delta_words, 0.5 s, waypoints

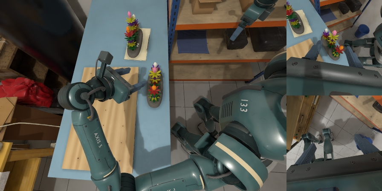R 404 481 472, 0 100 0, 74 0 68, 110. L -64 396 209, 53 64 55, 72 0 -69, 67. Base. Camera 681, -8 94 33, 100 9 0

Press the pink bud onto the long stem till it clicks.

R right 0 L left 7 up 4 near 6 tipaway 0 open 43 B500500500
